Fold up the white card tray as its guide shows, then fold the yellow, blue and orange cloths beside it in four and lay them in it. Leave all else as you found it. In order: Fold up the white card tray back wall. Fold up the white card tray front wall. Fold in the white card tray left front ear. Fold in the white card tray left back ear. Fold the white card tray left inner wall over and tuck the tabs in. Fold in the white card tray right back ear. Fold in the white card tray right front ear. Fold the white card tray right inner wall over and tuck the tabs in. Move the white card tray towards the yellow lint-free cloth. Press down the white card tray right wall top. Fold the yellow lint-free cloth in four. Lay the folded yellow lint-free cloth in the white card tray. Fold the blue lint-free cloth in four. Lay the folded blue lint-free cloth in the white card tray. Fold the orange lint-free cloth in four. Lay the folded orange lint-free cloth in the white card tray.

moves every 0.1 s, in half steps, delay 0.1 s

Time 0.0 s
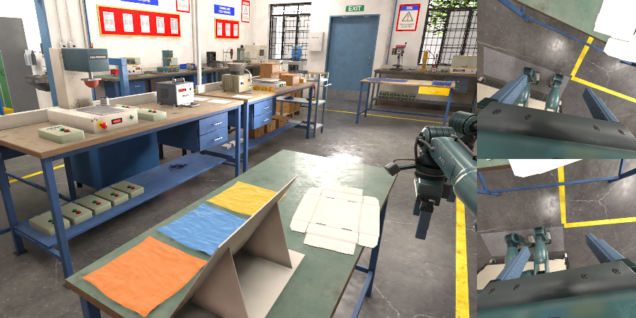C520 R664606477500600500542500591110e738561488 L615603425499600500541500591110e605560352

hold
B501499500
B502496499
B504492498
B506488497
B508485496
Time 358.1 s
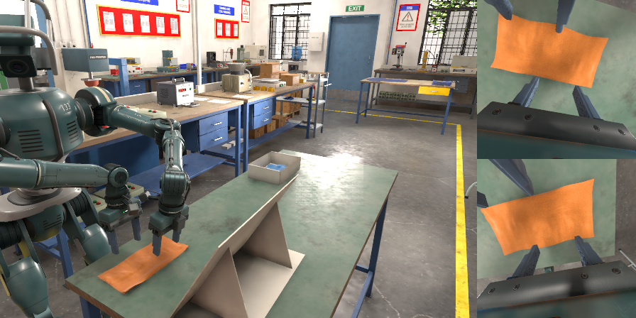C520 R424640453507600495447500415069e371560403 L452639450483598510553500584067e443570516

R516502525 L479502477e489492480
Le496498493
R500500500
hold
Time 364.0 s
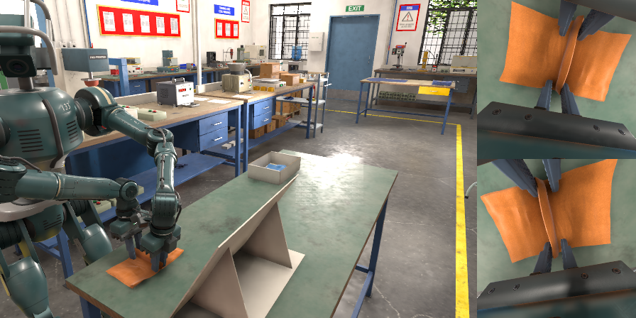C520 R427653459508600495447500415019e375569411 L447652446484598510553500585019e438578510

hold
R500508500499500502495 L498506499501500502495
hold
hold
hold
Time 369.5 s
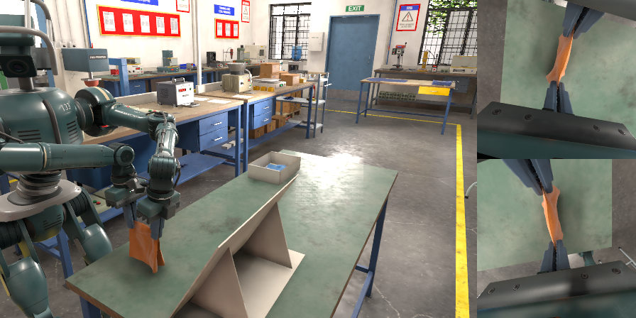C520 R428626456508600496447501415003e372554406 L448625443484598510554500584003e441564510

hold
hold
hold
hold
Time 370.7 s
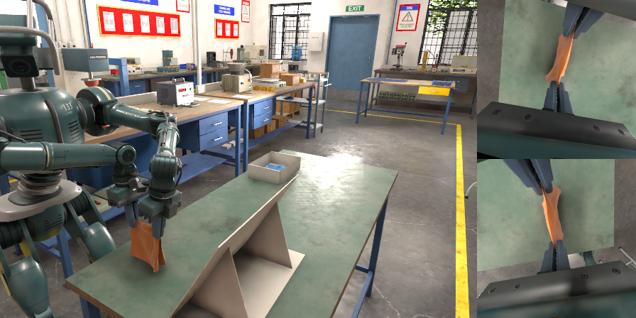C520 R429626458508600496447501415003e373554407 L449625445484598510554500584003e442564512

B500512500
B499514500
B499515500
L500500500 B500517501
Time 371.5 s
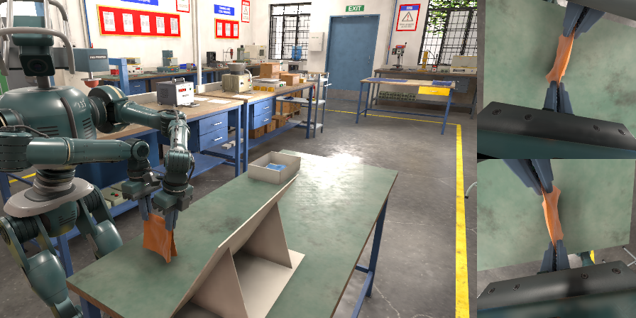C520 R436626469508600496447500415003e380554418 L456625456484598510553500585003e448564523

B499525500
B500526500
B500528501
B500529501
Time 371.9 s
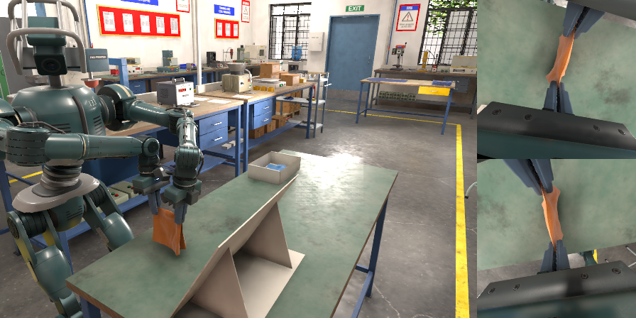C520 R441626478508600496447501415003e386554427 L461625465484598510553500585003e454564532

B499530500
B499531500
B499533501
B499534501
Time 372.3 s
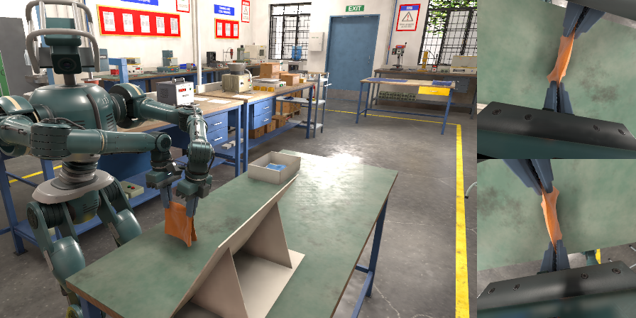C520 R448626489508600496447501415003e393554438 L468625476484598510553500585003e461564543

B499535500
B500536500
B500537500
B499538501
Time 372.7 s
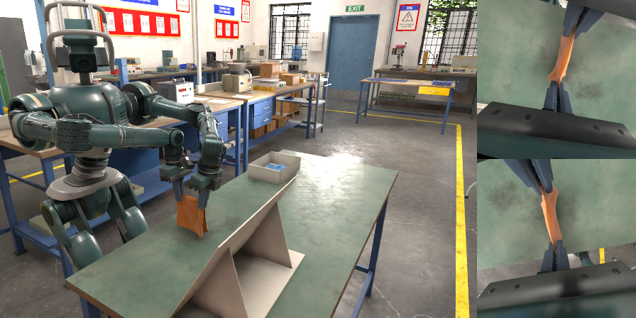C520 R456626502508600496447501415003e401554451 L476625489484598510553500585003e469564556

B499538501
B499539501
B499540500
B499540500
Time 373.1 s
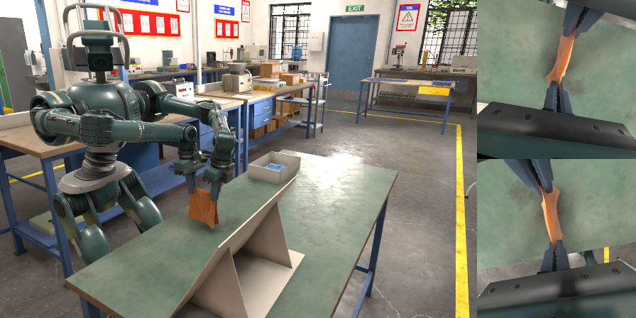C520 R464626516508600496447501415003e410554465 L485625503484598510553500585003e477564570

B499540500
B499541501
B500541501
B500541501
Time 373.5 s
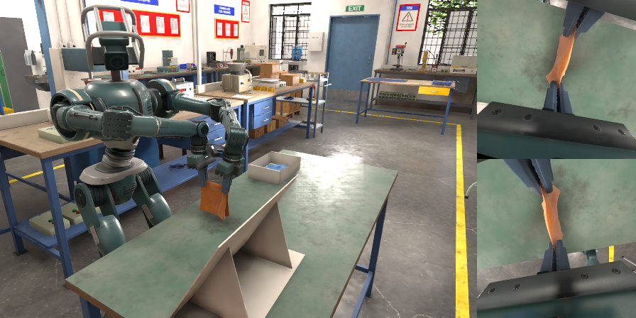C520 R473626531508600496447501415003e419554480 L494625518484598510553500585003e486564585

B499541500
B499542500
B499542500
B499542501
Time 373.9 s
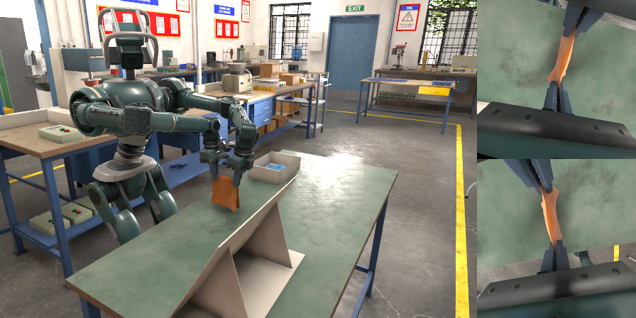C520 R483626546508600496447501415003e428554495 L504625533484598510553500585003e496564600

B499541501
B499541501
B499541500
B499540500
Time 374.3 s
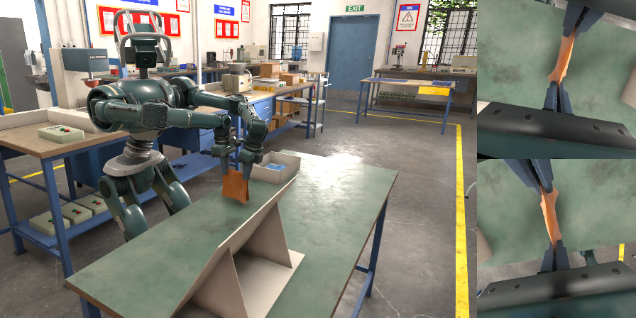C520 R492626562508600496448501415003e438554511 L513625549484598510553500585003e505564616

B499540500
B500539501
B500539501
B499538501
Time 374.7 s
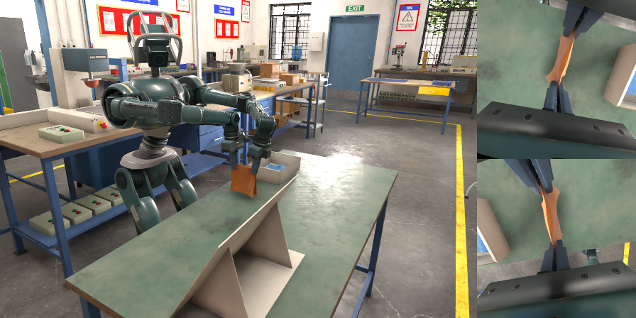C520 R501626576508600496448501415003e447554525 L522625564484598510553500585003e514564631

B499537500
B499536500
B499535500
B499534501
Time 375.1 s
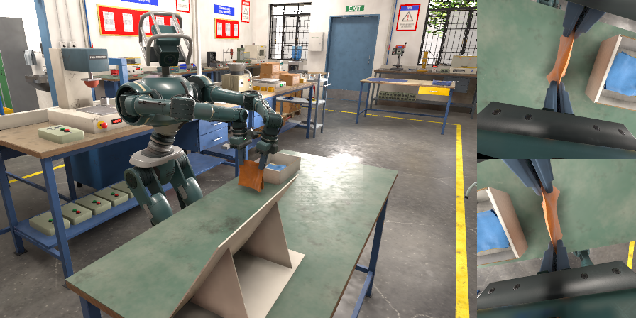C520 R509626590508600496448500415003e455554539 L530625577484598510552500585003e522564645

B500533501
B500532501
B499531500
B499529500
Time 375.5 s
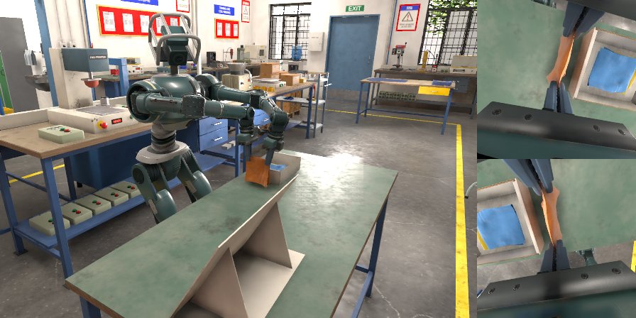C520 R517626603508600496448500415003e463554551 L538625590484598510552500585003e529564657

B499528500
B500526500
B500525500
B500524501
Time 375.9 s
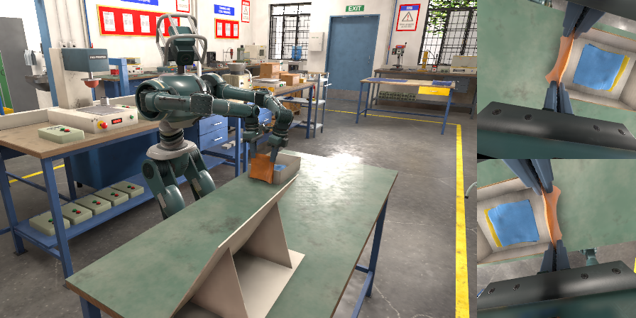C520 R523626613508600496448500415003e469554562 L544625600484598510552500585003e536564667

B499522501
B499520500
B499519500
B500518500
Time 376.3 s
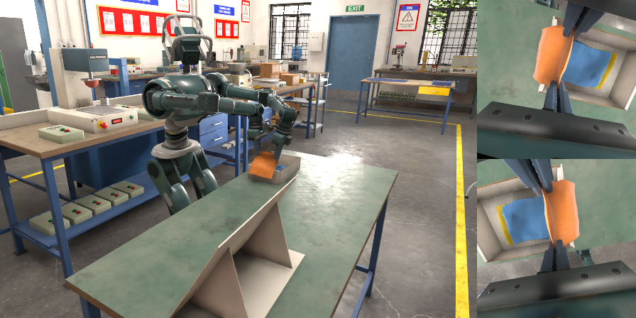C520 R528626622508600496448500415003e474554570 L549625609484598510552500585003e540564676

B500516500
B500514500
B500512500
B500510500
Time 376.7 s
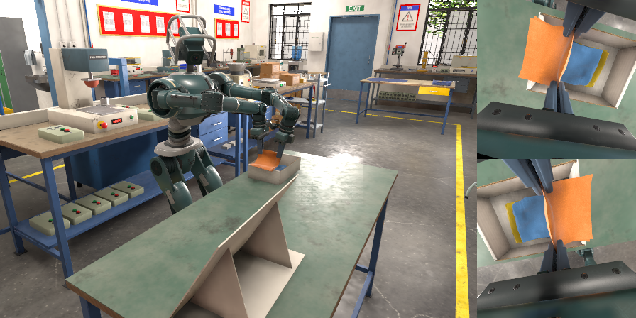C520 R532626628508600496448500415003e478554576 L553625615484598510552500585003e544564682

B500508500
B500507501
B500505500
B500503500
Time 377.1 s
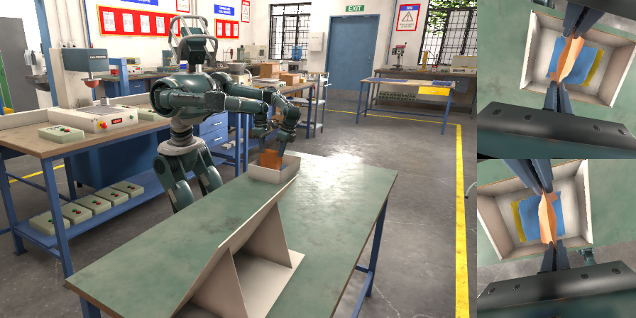C520 R534626631508600496448501414003e480554579 L555625618484598510552500585003e546564685

hold
hold
hold
hold
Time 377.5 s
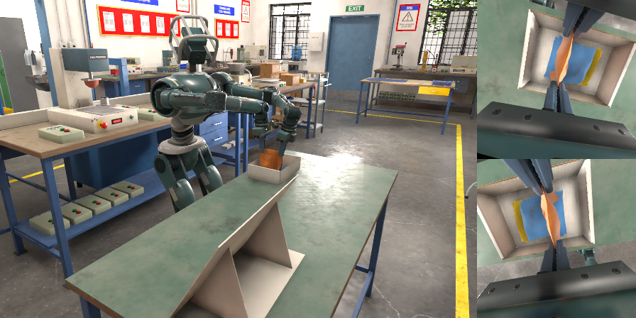C520 R534626631508600496448501414003e480554580 L555625619484598510552500585003e546564686

hold
hold
hold
hold
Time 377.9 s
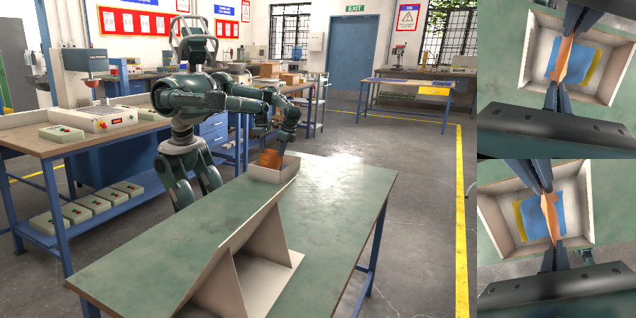C520 R534626631508600496448501414003e480554580 L555625619484598510552500585003e546564686

hold
hold
hold
hold
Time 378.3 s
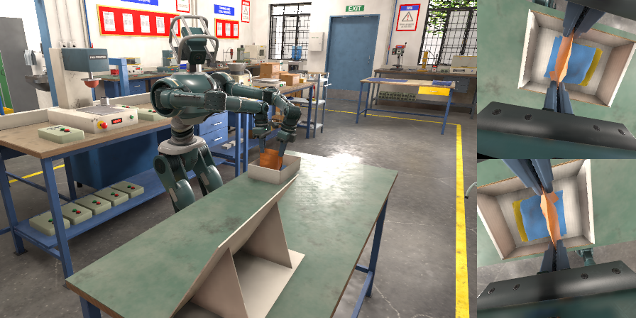C520 R534626631508600496448501414003e480554580 L555625619484598510552500585003e546564686

hold
hold
R500478500500502500500 L500478500500502500500
R499456498498504501500 L499456498500504500500
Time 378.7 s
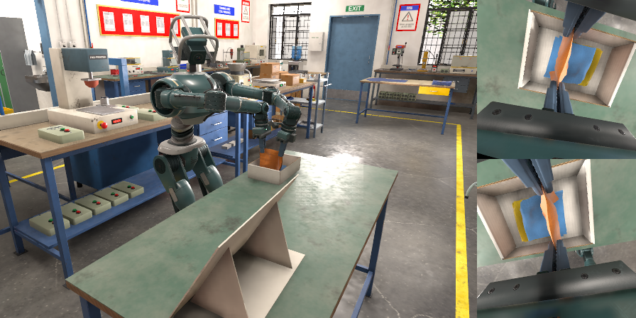C520 R534626631508600496448501414003e480554580 L555625619484598510552500585003e546564686

R496444493495504503500 L495444495498502501500
R491444489495502505500 L491442487495500505500
R488448478492500506500 L488448478490500506500
R483456466488500507500 L483456466488500507500
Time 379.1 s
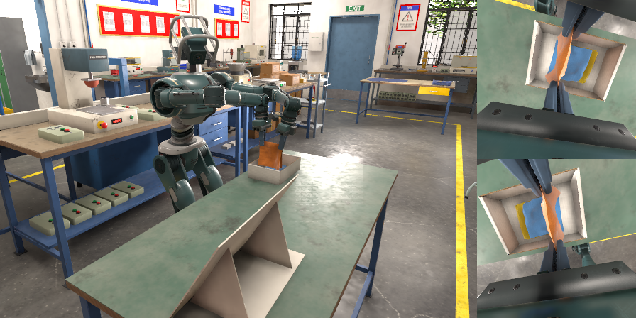C520 R533615630506600493446498416003e479548580 L554614617482598508553503585003e547559686

R477468458487500509500 L477468456488498507500
R472478451485500508500 L473478449487498509500
R468490443485502508500e490490491 L468490443485498508500e480496469
R467498441485502508500e477486479 L467498441485498508500
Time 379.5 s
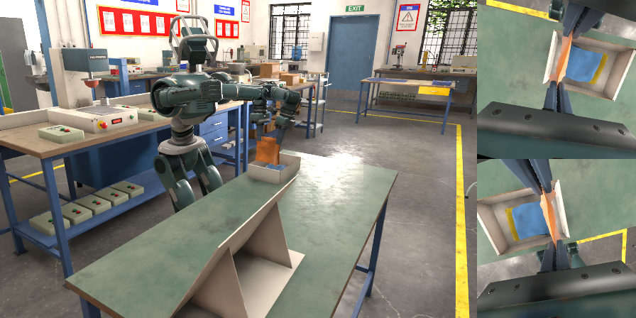C520 R529608622501599484447487416003e476543577 L549607609477597499552513584003e544557682

R467506441487500509500 L469506441485498508500
R470514444487500509500 L468514443488498507500
R474526453490500507500 L472528451490498506500
R479536463493500504500 L478536460491498504500
